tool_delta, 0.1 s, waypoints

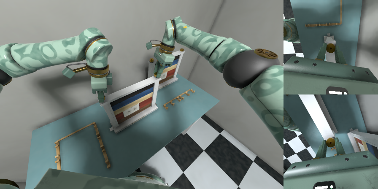R 86 312 445, -21 97 -7, -32 0 95, 27. L -177 311 272, -21 97 -7, -30 0 95, 27. Base. Camera 624, 0 74 67, 100 0 0

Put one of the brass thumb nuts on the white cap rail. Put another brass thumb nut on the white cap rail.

R500499501500500499493 L499501502500500500493 B500500500
